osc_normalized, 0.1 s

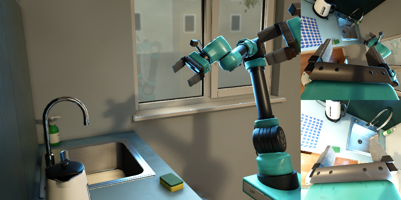R 489 -222 467, 84 -8 -54, 23 -85 48, 94. L 408 140 578, 66 -65 -38, -37 -72 59, 94. Camera 1017 769 606, -35 -91 -21, -93 36 -3

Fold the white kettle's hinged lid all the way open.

[0.128, 0.048, -0.046, 0.009, 0.026, -0.016, -1.00, 0.000, 0.000, 0.000, 0.000, 0.000, 0.000, -1.00]
